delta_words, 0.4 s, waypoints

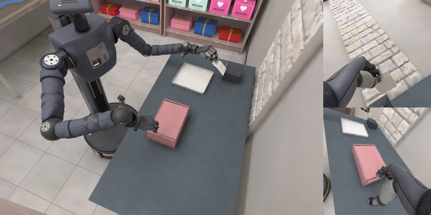R -78 828 502, -11 99 11, 94 7 34, 72, tips 15 3 124, 21 90 126, 4 91 125, -13 91 122, -28 92 108. L 345 813 999, 71 42 -57, -33 91 25, 0, tips 15 -43 124, 21 -54 126, 3 -53 126, -12 -48 121, -27 -51 110. Base. Camera 987, 1 80 60, 100 -1 0

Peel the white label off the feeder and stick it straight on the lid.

R right 0 open 1t500500500i500499500m500501500r500500500l500500500 L left 96 up 1 near 112 tipnear 2 ccw 1 tipright 2t502488495i500508497m501505496r500500500l500500500 B500500500
